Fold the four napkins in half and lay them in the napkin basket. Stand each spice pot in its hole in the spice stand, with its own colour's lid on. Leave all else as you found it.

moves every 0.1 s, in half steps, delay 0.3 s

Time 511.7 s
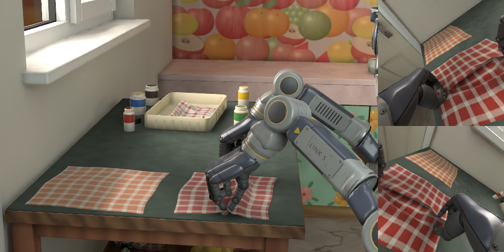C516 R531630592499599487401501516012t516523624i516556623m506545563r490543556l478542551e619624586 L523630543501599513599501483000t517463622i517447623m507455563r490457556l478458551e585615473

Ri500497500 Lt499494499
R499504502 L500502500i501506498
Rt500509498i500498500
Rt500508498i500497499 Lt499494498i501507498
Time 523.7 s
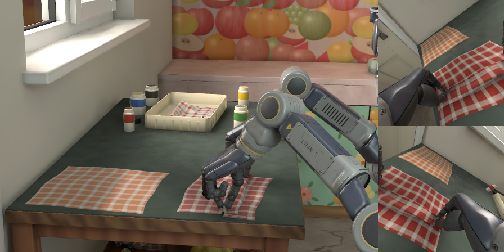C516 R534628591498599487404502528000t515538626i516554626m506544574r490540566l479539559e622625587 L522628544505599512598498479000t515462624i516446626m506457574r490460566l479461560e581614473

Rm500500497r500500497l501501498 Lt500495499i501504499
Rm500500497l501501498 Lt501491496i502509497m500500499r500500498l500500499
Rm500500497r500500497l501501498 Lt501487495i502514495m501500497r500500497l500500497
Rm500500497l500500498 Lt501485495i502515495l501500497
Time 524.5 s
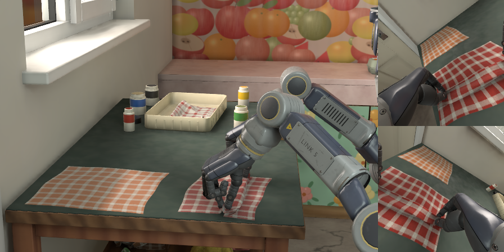C516 R534628591498599487404502528000t515538625i518553626m507544567r490540560l479541554e621625587 L522629544505599512598498479000t515461625i516448626m506457572r490460564l479461557e581614473

Lm500500497r500500497l500500498
R502500501r499501499 L502498501m500500497l500500498
R502494501r499501499 L502492501m500500497r500499497l500500498
R501488503 L502486501m500500497l500499498
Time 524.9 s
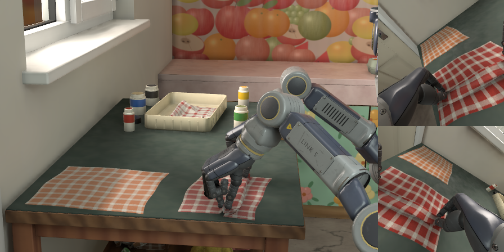C516 R534628591498599487404502528000t515538625i518553626m507544563r490541557l478541552e621625587 L522628544505599512598498479000t515461626i516448626m506456568r490460561l479460555e581614473

R501482503r500501499 L502482501m500499498
R502478501500500500500t501515495 L502478501m500499498r499499499
R502478501 L502476501l500499499
R502476501 L502476501m500499499r499499499
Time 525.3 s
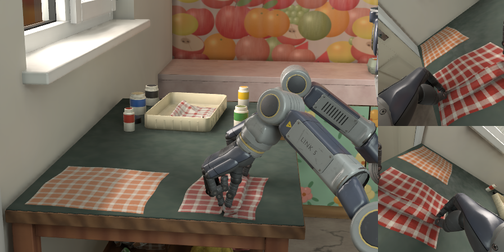C516 R534627591498599487404502528000t515538625i518552626m506545563r490542556l478541551e621625586 L522627544505599512598498479000t515461626i516448626m506456565r491459557l479460552e580613473

R502476501 L504478502r500498499
R502478501 L502476501
R502478501e484484474 L502476501
R502478501 L502478501
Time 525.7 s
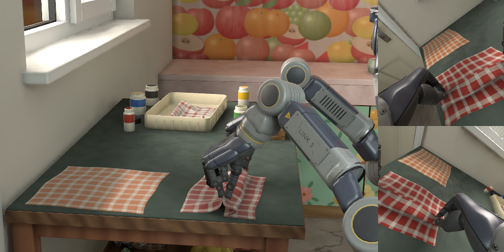C516 R534622591498599487404502528000t515538625i518552626m506545563r490543556l478541551e617622581 L522622544505599512598498479000t515461626i516448626m506455563r490459556l478459551e576612473

R503480499 L502480501
R502484501 L502484501
R502490501 L502488501
R502494501
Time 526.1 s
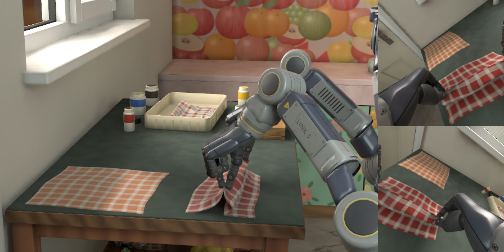C516 R534617591498599487404502528000t515538625i518552626m506545563r490543556l478541551e614620576 L522617544505599512598498479000t515461626i516448626m506455562r490457556l478458551e573609473

R502496501
L502498501
hold
hold
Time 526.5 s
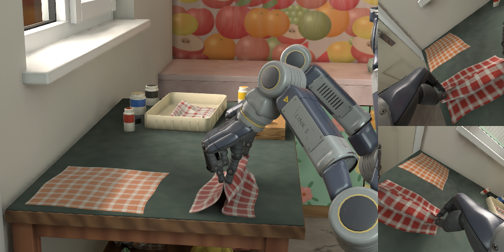C516 R534615591498599487404502528000t515538625i518552626m506545563r490543556l478541551e612618574 L522615544505599512598498479000t515461626i516448626m506455562r490457556l478458551e571608473

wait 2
R499508502 L504508502
R496516503 L504516500
R496520503 L503520499
R495520502 L502520501e513506496
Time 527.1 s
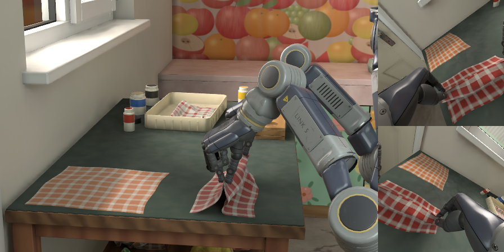C516 R534615591498599487404502528000t515538625i518552626m506545563r490543556l478541551e612618574 L522615544505599512598498479000t515461626i516448626m506455562r490457556l478458551e571608473

R495520502 L504518502
R496520503 L502518501
R496518503 L502518501
R496518503 L504518500
